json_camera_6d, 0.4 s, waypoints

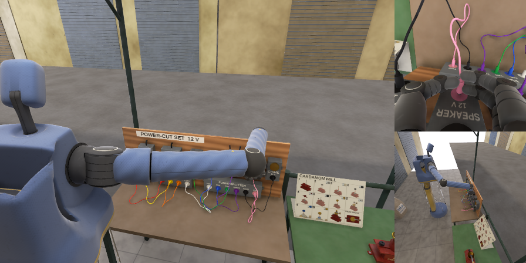R 365 310 1569, 4 82 57, -99 -4 13, 2, tips 0 -13 158, 15 9 159, -15 15 160. Base. Camera 1197, -1 -89 -46
{"arm": {"position": [0.365, 0.310, 1.569], "rotation": [-0.131, 0.567, -0.813, -0.991, -0.044, 0.129], "gripper": 0.002, "thumb": [0.000, -0.013, 0.158], "index": [0.015, 0.009, 0.159], "middle": [-0.015, 0.015, 0.160]}, "base": [0.000, 0.000, 0.000]}

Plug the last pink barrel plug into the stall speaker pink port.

{"arm": {"position": [0.366, 0.309, 1.575], "rotation": [-0.140, 0.565, -0.813, -0.989, -0.039, 0.143], "gripper": 0.000, "thumb": [0.000, 0.000, 0.150], "index": [0.015, 0.000, 0.154], "middle": [-0.015, 0.000, 0.153]}, "base": [0.000, 0.000, 0.000]}
